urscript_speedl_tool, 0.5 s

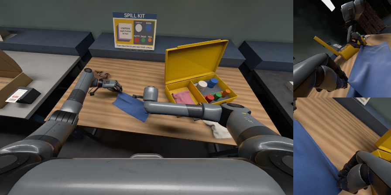R 20 604 356, -5 98 -21, 24 22 95, 0, tips 16 38 124, 24 49 124, 6 47 124, -14 43 56. L -208 601 477, 51 86 4, -86 51 -7, 0, tips 16 -42 125, 24 -53 126, 6 -48 125, -14 -43 56. Base. Head 0 55. Camera 660, 0 82 57, 100 0 0

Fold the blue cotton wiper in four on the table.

speedl(in_tool([-0.009, 0.046, 0.044, 0.12, 0.00, 0.06]), a=5) # right
rq_move(254) # right
set_thumb([0.000, 0.000, 0.000]) # right
set_index([0.000, 0.000, 0.000]) # right
set_middle([0.000, 0.000, 0.000]) # right
set_ring([0.000, 0.000, 0.000]) # right
speedl(in_tool([-0.025, 0.008, 0.054, -0.06, -0.03, -0.06]), a=5) # left
rq_move(255) # left
set_thumb([0.000, 0.000, 0.000]) # left
set_index([0.000, 0.000, 0.000]) # left
set_middle([0.000, 0.000, 0.000]) # left
set_ring([0.000, 0.000, 0.000]) # left
set_base([0.000, 0.000, 0.000])
set_head([0.00, 0.00])
